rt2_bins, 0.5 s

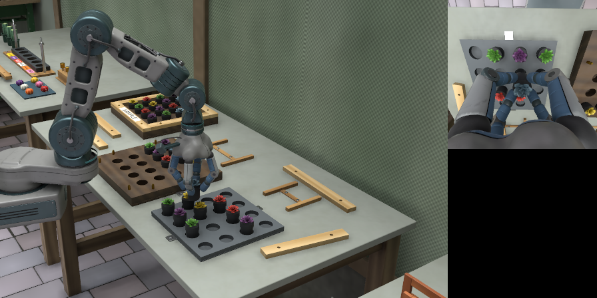R 503 -160 116, 0 0 -100, 50 87 0, 33, tips 0 -26 157, 25 0 158, 0 26 157, -27 0 157. Base. Camera 87 -1547 894, 31 85 -42, 94 -34 1

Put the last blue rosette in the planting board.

0 135 220 128 128 128 128 226 128 128 128 128 128 128 128 128 128 128 128 128 128 128 128
